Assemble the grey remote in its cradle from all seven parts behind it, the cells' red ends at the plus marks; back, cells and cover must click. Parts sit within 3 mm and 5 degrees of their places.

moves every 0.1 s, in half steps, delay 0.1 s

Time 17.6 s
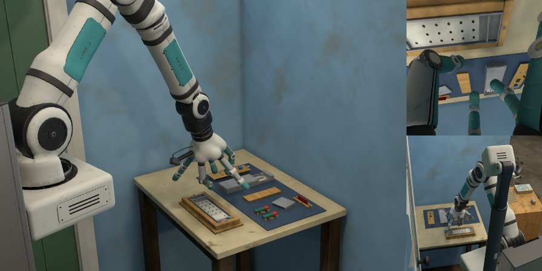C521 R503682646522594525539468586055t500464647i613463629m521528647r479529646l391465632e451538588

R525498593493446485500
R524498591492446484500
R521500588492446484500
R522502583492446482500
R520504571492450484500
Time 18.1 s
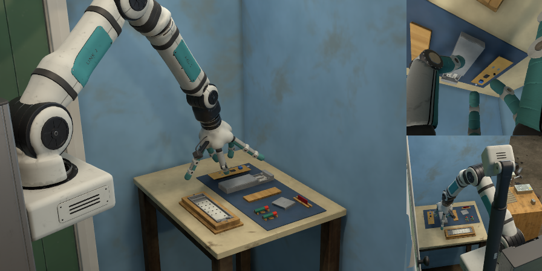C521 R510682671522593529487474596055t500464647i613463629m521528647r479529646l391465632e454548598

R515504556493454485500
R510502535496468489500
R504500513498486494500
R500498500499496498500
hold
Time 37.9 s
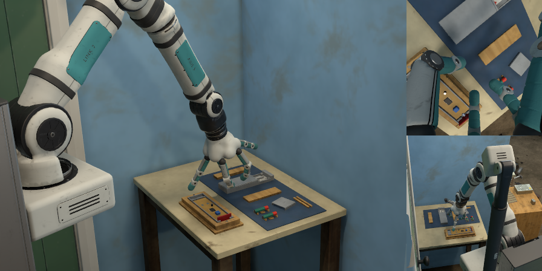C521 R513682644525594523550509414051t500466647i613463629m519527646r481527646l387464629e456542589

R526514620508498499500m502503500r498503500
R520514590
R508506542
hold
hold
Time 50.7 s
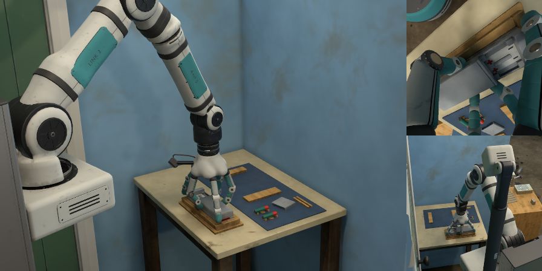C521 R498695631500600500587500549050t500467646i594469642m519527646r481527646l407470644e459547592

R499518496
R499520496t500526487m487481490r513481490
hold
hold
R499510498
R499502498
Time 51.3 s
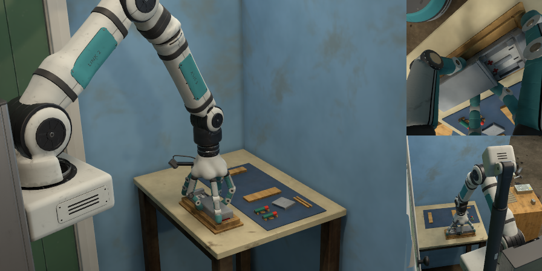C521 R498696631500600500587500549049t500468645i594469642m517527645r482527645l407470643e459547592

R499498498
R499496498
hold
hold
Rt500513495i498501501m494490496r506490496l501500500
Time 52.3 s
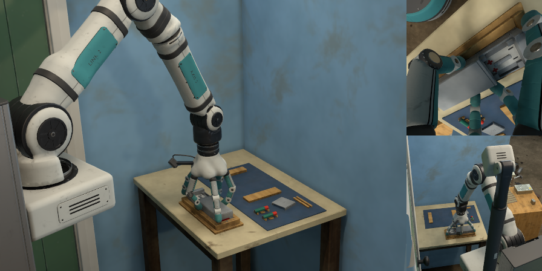C521 R498695631500600500587500549054t500465646i594469642m518530646r481529646l406470643e459547592

Rt500499500i499500501m501501500r499501500
Rm501501499r499501500l501500501
R501486496500498500500l500500501
R501466496502496499500
R501454497504490494500
R503452497511476488500i503499498m501500501r499501500l497499498
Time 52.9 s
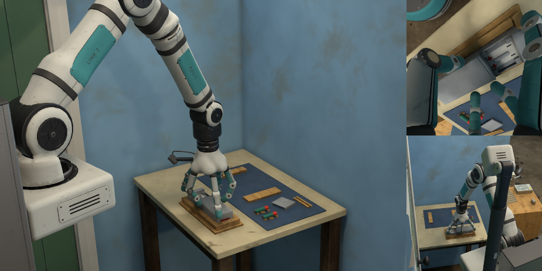C521 R498691631501600501586499551056t500464645i594469643m519531645r480530646l406470644e458544590

R505456496514466480500t500499500i511497493m502500501r498501500l490497493
R511458494517460475500t500498501i514496490m503501501r498501501l490497493
R518462492516456471500t500498501i513496491r498501501l490497493
R527470491511454471500t500498501i509497493l490497492
R533480491504450473500r499500500l492497493
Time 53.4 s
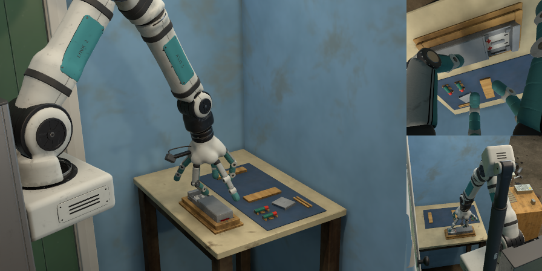C521 R501680631518597518560475576061t500462646i609465633m522531646r478532647l394466636e451534582

R543490490495448479500i503499498
R549496490487446481500
R554500490484446484500l496499496
R552500491484446484500
R553502488484446484500
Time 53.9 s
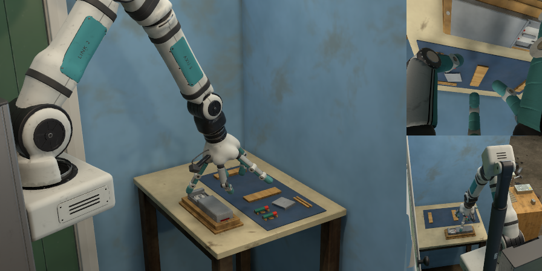C521 R513678629525594522517474595062t500462647i613464629m522531646r477531646l390464632e454534579

R551508489482446485500l498499498
R549516490482446485500
R542524492485448486500
R533526493485454488500l496499496
R521520495489468491500
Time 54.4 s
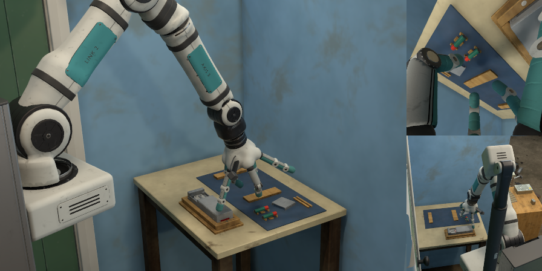C521 R527683627527594521461491592062t500462647i613464629m522531646r477531646l390464632e461540580

R509508495496484495500
hold
hold
hold
R506512504491500510500t500503500m499498500r502497500l497499497
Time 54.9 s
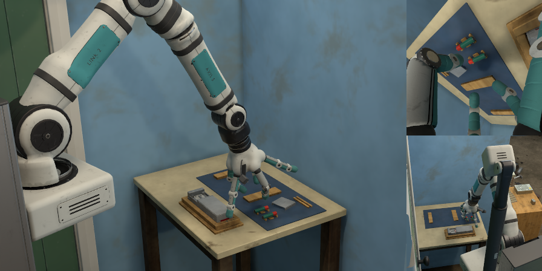C521 R529685627528594521451496587062t500462647i613464629m522531646r477531646l390464632e464542580

R514526510484500520500t500507500m497495500r504494500
R519532513483500525500t500510500m495493500r506492500
R516530509484500527500t500511500m494491500r506491500
R511528507481500525500t500511500m494491500r507491500
R506528504482500523500t500505500m494491500r506492500
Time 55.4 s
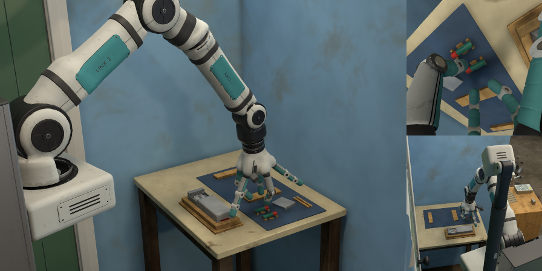C521 R532692629509599507451499587040t500474647i613464630m517523646r484523647l389464631e470552585

R503524501490500514500t500505500m497496500r503496500
R499520498497500505500t500504500m497496500r502497500
R499518498t500503499m499499499r501498499l498499498
R499518498t500506497i498501502m497496498r504494497l500500499
R500510500t500501500i500500499m499499500r501499500l498499498
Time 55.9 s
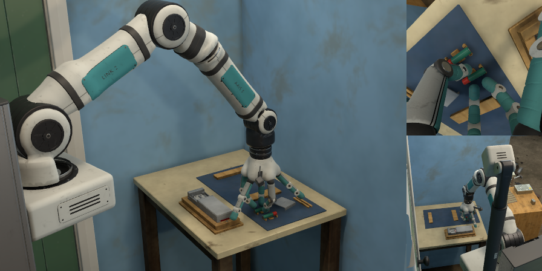C521 R533699630500600500451500587024t500481646i612464630m512516646r488516646l389464631e475562588

R499502498t500502499i499500500m499498499r501498499l498499498
Rt500505498i496501504m497496498r503496498l500500499
Rt500498501i502499499m500500501r499501501l497499497
Rt500504500i502499498m498498500r502498500l498499498
Rt500505499m497497499r503496498l498499498
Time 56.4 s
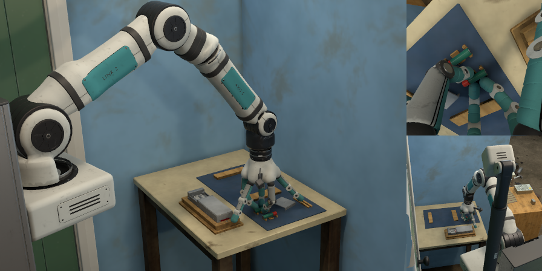C521 R533700630500600500451500587015t500485644i611464631m510513645r491512645l392465633e475563589

Rt500505499i502499498m497496498l498499498
Rt500505499i502499498m497496498r503495497
Rt500505499m497495497r503495496
Rt500505499i502500498
Rt500505499i502500498r503496497
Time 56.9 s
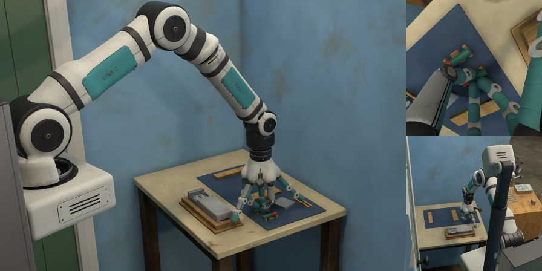C521 R533699630500600500451500587007t500489645i612463630m507510644r493509643l391464633e475563589

Rm498497498r502496498
Rt500506498i502499498
Rt500507497i502499498
hold
hold
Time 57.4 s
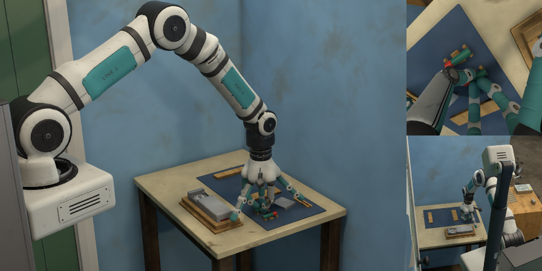C521 R533699630500600500451500587007t500490647i615462627m507510644r493510644l391464632e475563589

R499488498
R499472498502502499500
R497456499506510494500
R495448497510520486500
R489442499517530482500
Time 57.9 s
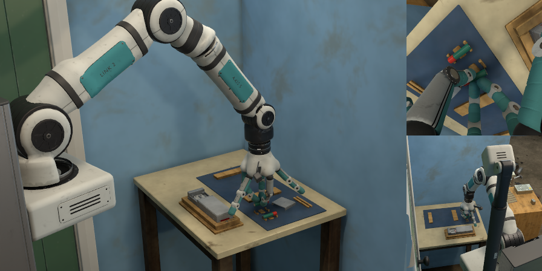C521 R533693630504600503456499590007t500490647i615462626m507511644r493510644l391464632e473558587

R482442502522536478500
R474446505528540478500
R467456507532544481500
R457470510527548493500
R446482516521552506500
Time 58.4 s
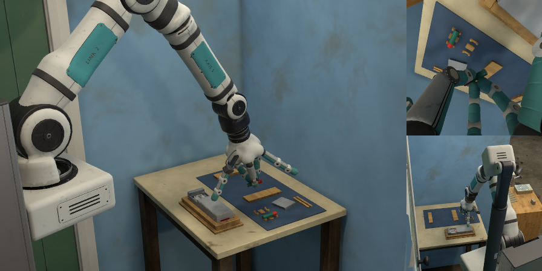C521 R527679632526594520490482598007t500490647i615462626m507511644r493510644l391464632e462541581

R439492521518554515500
R435496520518554517500
R431498521518554517500
R431500521515554520500
R437508521506552525500
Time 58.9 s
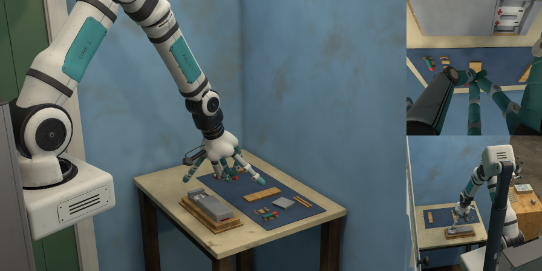C521 R509678638525594523541468585007t500490647i615462626m507511644r493510644l391464632e453536582

R445518519497548528500
R453528518488546532500
R459532516481544532500
R466536512479540526500
R473534509484536520500
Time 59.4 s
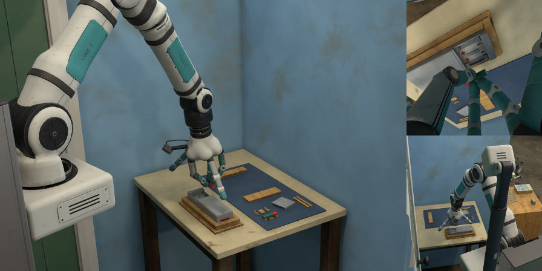C521 R495685642506600507580491559007t500490647i615462626m507511644r493510644l391464632e452540590

R486520503491522511500
hold
R499498498
hold
hold
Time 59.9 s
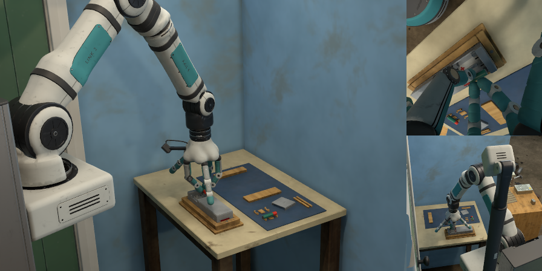C521 R493689643500600500588500548007t500490647i615462626m507511644r493510644l391464632e453545595

R501498497
hold
R501498497
R501498497
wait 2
R499500498500498500500
R499504498500496500500
R499508498500496500500
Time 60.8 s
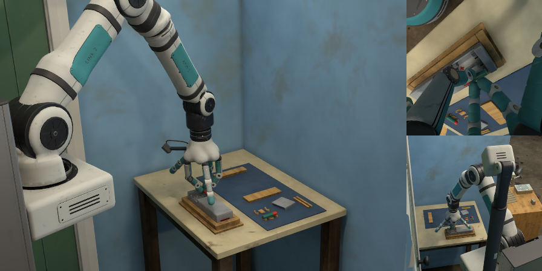C521 R493689643500600500587500549007t500490647i615462626m507511644r493510644l391464632e454545595

R499510498
R499512498
R499512498
hold
hold
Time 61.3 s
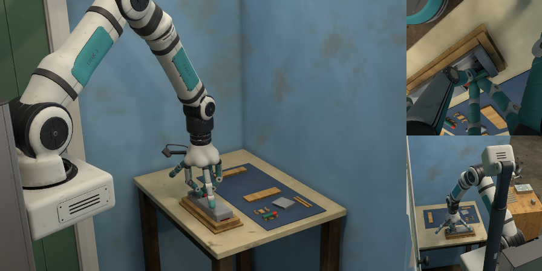C521 R493693643500600500586500550007t500490647i615462626m507511644r493510644l391464632e455547596

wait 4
R499498498
hold
hold
Rt500503499i501500499m499498499r501498499l499500499
Rt500499500i500500501m500499500r500499500l499500500
Rm500501500r500501500
Rm501501500r499501500
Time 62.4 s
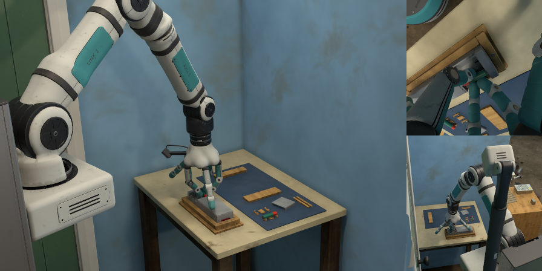C521 R493693643500600500586500550008t500490647i616462626m507511644r493510644l391464633e455548596

Rt500499500m501501500r499501500l500500501
Rr500501500l502500502
Rl501500501
hold
R499492496r500499500l499500499
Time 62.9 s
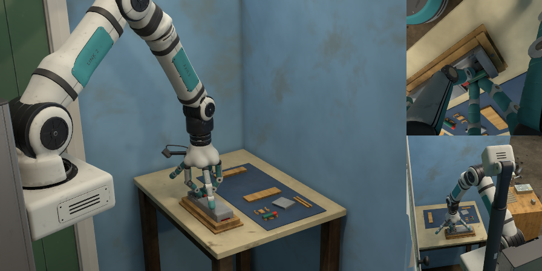C521 R493693644500600500586500550011t500488647i614463628m508512644r492511644l392464633e455548597

R498482494r501499500
R494480494t500499499l498500499
R486486490t500496499i500500499m501501501r500500501l496499497
R486496490t500496500i499500500m501501502r499501502l496499496
R491502492i500500499r498502502l497499497
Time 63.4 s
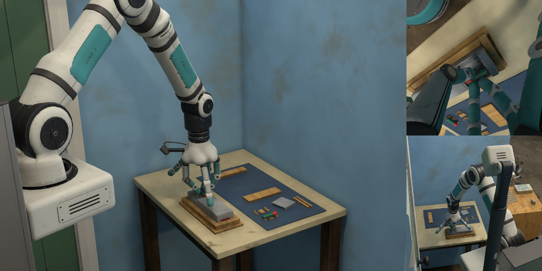C521 R491690642500600500586500550012t500487646i613463629m508512644r493511645l390464632e453545595

R496508495i502500498l497499497
R499508498i502499498
R499508498i502499498
R499510498r499502501
R499510498i504499496
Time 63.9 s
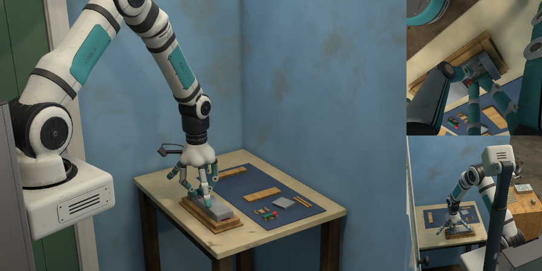C521 R490691642500600500586500550015t500484647i609464632m509512646r491511646l389464631e453545595

Rm501501501r499503502
Rm501502502r499504502
hold
Rr499505502
R501492496t500497500m504506502r497508502
R501472496500498500500r497509502
R501458496505490496500m503504501r498504501
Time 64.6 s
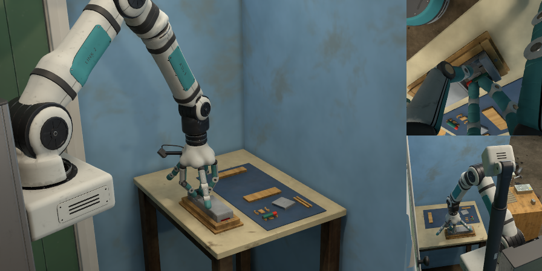C521 R490691642500600500586500550017t500483647i610464632m509513646r490514646l389464631e453545596

R502458493513476487500m500500499r500499500
R509464489517466482500m499499499
R518466485519460477500
R529470480518456473500
R538476475511454471500
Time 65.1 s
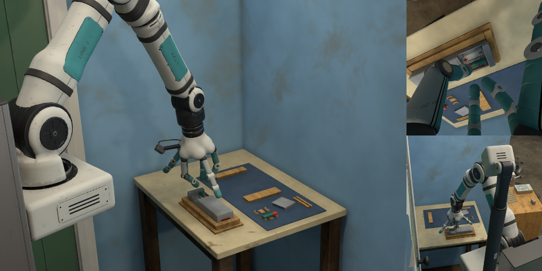C521 R492682641511598513571483568023t500481647i610464632m511516647r489516647l389464631e448536587

R549484469504452473500
R560492465494448477500
R569498460485446480500
R574498458481446481500
R576498455482448483500
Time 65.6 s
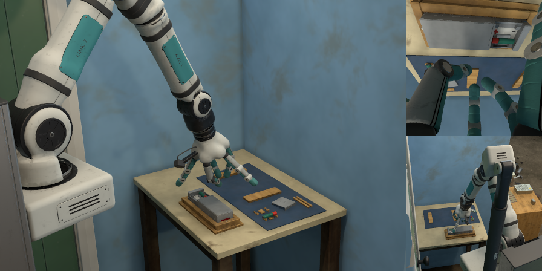C521 R507678633524594522526471592023t500481647i610464632m511516647r489516647l389464631e451534581

R576502455482448483500
R572508457482446483500
R569516460480446484500
R560524465480450486500
R547526471483454489500
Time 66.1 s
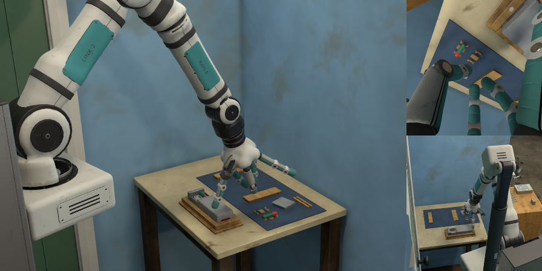C521 R525679623528594520480486597023t500481647i610464632m511516647r489516647l389464631e461538577

R531520479489466491500
hold
hold
hold
R499498498
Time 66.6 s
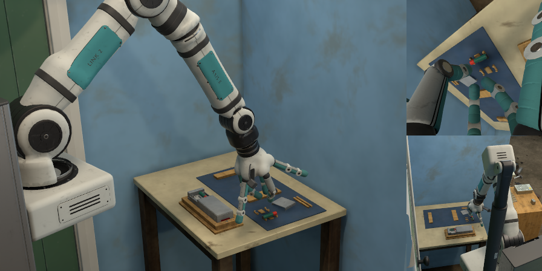C521 R534684618529594518452498587023t500481647i610464632m511516647r489516647l389464631e466542576

R504506501496500506500
R511520507491500516500
R515528512485500524500
R512530511484498527500
R509530508484498527500
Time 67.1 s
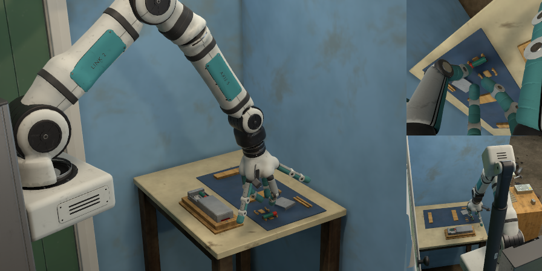C521 R536688620519597511452499588023t500481647i610464632m511516647r489516647l389464631e470548579

R508530506486500526500
R506526504488500521500
R502522499
R499520498
R497518499
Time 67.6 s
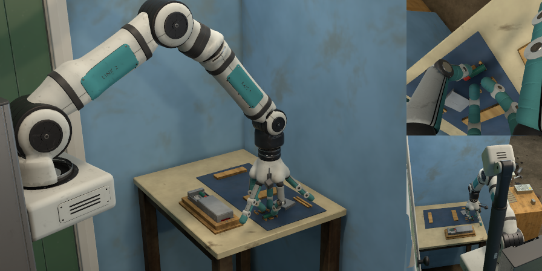C521 R538696621500600500451500587023t500481647i610464632m511516647r489516647l389464631e477560584

R497514499
R499506498
hold
hold
Rt500504500i502499498m498497500r501497500
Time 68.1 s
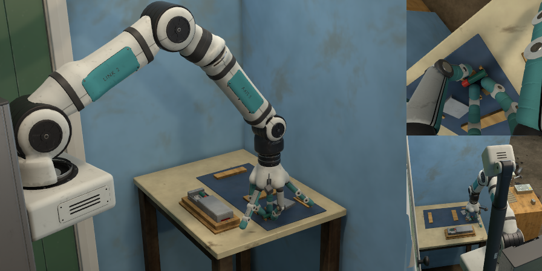C521 R538700621500600500451500587023t500481647i610464632m511516647r489516647l389464631e478562584

Rt500505499m497495497r504495497
Rt500505499m496495497r504495497
Rt500506499m496495497r504495497
Rt500506499m497496498r503495497
Rt500506498m498496498r503495497
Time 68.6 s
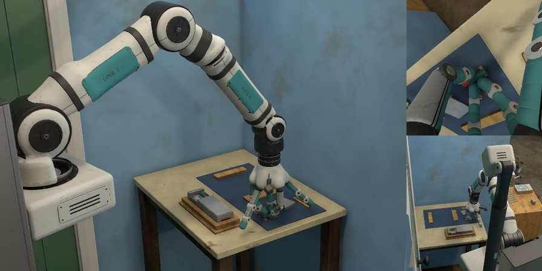C521 R538700621500600500451500587010t500488646i610464632m507510644r492511645l389464631e478562584

R499498498t500507498m498495498
Rt500507497
Rt500507497
hold
hold
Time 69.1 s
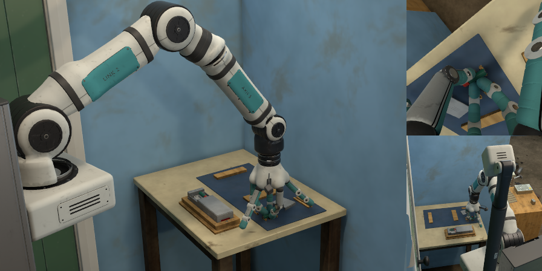C521 R538700621500600500451500587008t500489647i610464632m507510644r493510644l389464631e478562584

hold
R499486498
R499470498502502499500
R497456499504510492500
R493448498510520486500
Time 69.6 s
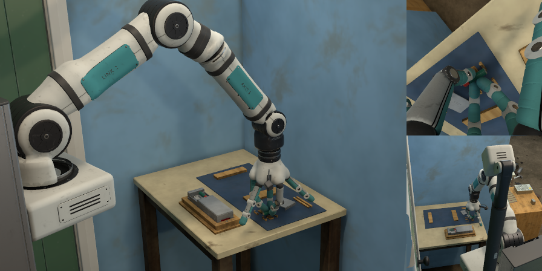C521 R538696621501600501452500588008t500490647i610464632m507510644r493510644l389464630e477560584

R486442503516530480500
R479442505522538478500
R469448508526540476500
R460454512528544478500
R448468520527548491500
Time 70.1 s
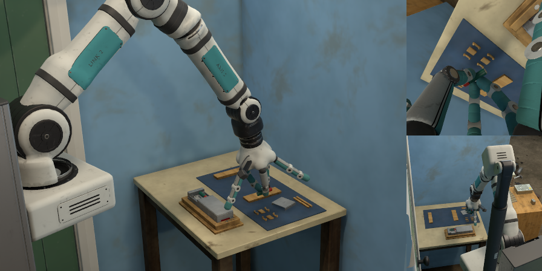C521 R533681623523596515482489598008t500490647i610464632m507510644r493510644l388464630e466543578

R437482526523552507500
R427494529520554514500
R422496531518554517500
R419498534519554519500
R419500534517554520500
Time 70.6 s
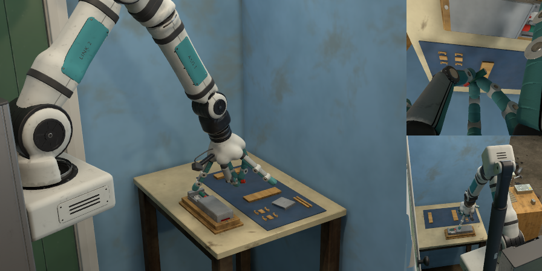C521 R516678630526594521526472592008t500490647i610464632m507510644r493510644l388464630e455535579

R424508530508552525500
R432516529498548530500
R442526528488546532500
R449536524483544531500
R460538518481542525500
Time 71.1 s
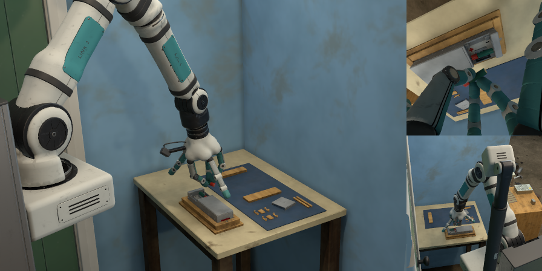C521 R495683639511599511575485565008t500490647i610464632m507510644r493510644l388464630e450536586

R468534513484536520500
R481520506491522511500
hold
hold
hold
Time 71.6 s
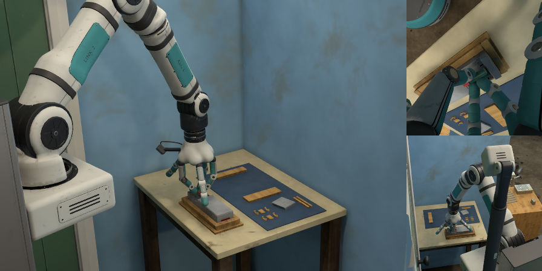C521 R489689641500600500588500548008t500490647i610464632m507510644r493510644l388464630e452544594

R499498498500502500500
R500500500500506500500
R499506498
R501510497
R501512497
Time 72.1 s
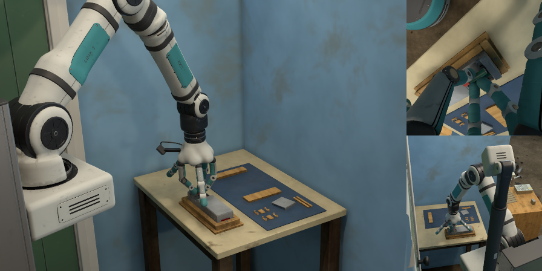C521 R489690641500600500589500545008t500490647i610464632m507510644r493510644l388464630e452544595

R499510498
R499506498
hold
hold
hold
Rt500503499i501500499m499498499r501498499l499500499
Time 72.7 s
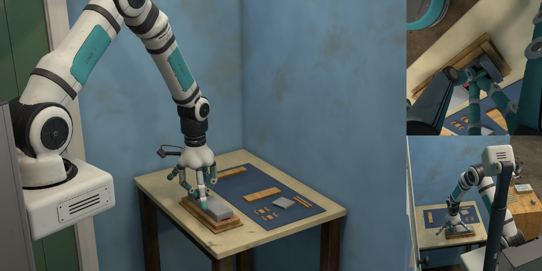C521 R489692641500600500589500545008t500490647i610464632m507510644r493510644l388464630e453546596

Rt500501500i501500500m500499500r500499500l499500500
Rt500499500m500501500r500501500
Rm501501500r499501500
Rt500499499i500500501r499501500l500500501
Ri500499500l500499500
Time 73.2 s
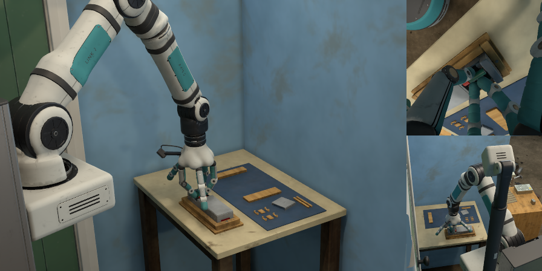C521 R489692641500600500589500545010t500488647i610464631m508510644r492511644l388464630e453546596

hold
Rt500496500i501500499m500501501r500501501l500500499
Rm501501501r499501501
Ri503500497m501501502l497500497
R499492496i503499497m501501501r499501501
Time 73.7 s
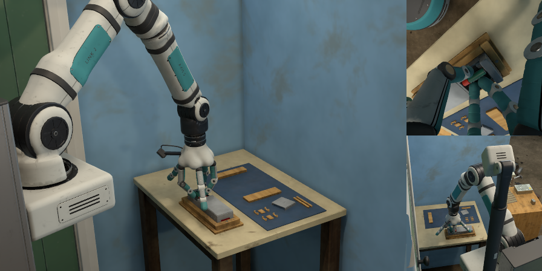C521 R489692642500600500589500545014t500485647i609464632m508511645r492512645l391464632e453546596

R498484494l496499496
R493484492
R488490489i504499496r500500501
R486496490
R492502494
